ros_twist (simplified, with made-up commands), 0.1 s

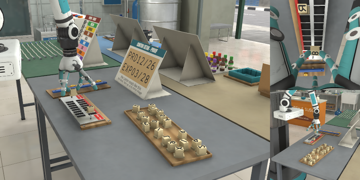R 365 206 94, 1 -2 -100, -69 73 -2, 156, tips 0 -119 127, 112 -36 129, 12 17 148, -69 95 130, -19 -7 148. Base. Camera 197 -1053 530, 33 88 -34, 94 -34 0

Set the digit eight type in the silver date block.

twist: {linear: {x: -0.036, y: 0.048, z: -0.034}, angular: {x: 0.00, y: 0.00, z: 0.00}}
gripper: {position: 0.154}
thumb: {thumb_x: 0.000, thumb_y: 0.000, thumb_z: 0.000}
index: {index_x: 0.000, index_y: 0.000, index_z: 0.000}
middle: {middle_x: 0.000, middle_y: 0.000, middle_z: 0.000}
ring: {ring_x: 0.000, ring_y: 0.000, ring_z: 0.000}
little: {little_x: 0.000, little_y: 0.000, little_z: 0.000}
cmd_vel: {linear: {x: 0.000, y: 0.000}, angular: {z: 0.00}}
